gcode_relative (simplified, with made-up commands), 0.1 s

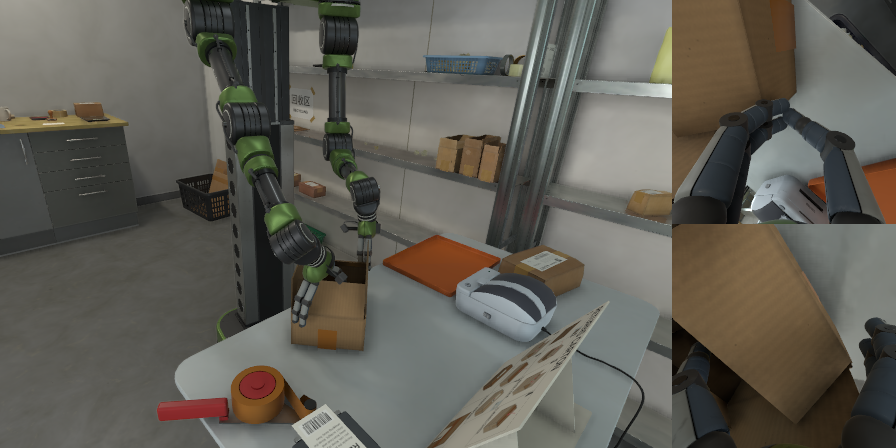R 613 -146 112, -8 17 -98, 32 -93 -18, 126, tips 0 -89 137, 12 88 138, -12 88 138. L 492 86 94, 36 -26 -89, -56 71 -43, 0, tips 0 7 145, 12 -3 146, -12 -2 146. Base. Camera 1298 -577 666, -76 52 -39, 55 84 4

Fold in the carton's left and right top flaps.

T1 G91 G1 X0.1 Y3.5 Z-3.2 A-0.9 B-0.6 C-0.6 S126.1
T2 G91 G1 X-2.0 Y-2.5 Z-1.0 A0.0 B0.0 C0.4 S0.0
